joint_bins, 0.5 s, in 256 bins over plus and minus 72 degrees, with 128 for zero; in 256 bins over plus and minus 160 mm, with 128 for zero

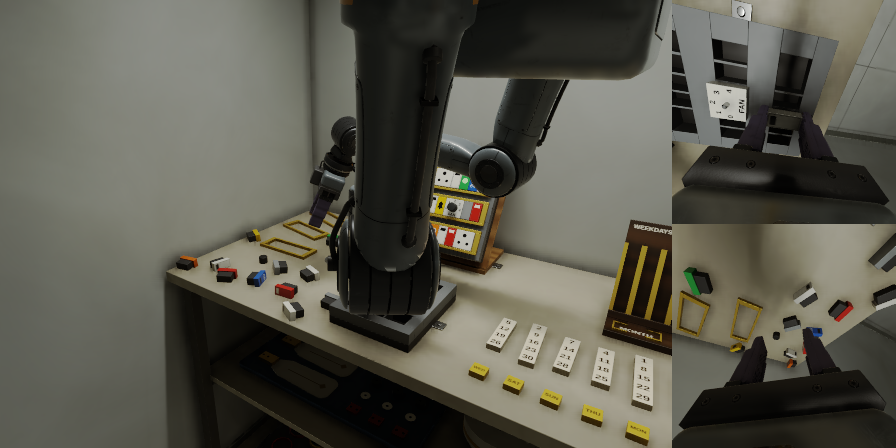R joints 8 8 9 94 -65 -71 20, 515 -248 147, 37 14 -92, -59 80 -11, 52. L joints 5 -7 -56 80 -10 -89 66, 277 -123 58, 0 1 -100, 0 100 1, 44. Torso joints 596. Base. Camera -105 532 500, 55 -76 -35, -81 -58 -1

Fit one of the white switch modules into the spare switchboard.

128 128 128 128 128 128 128 140 128 128 128 128 128 128 128 92 127 128 128 128
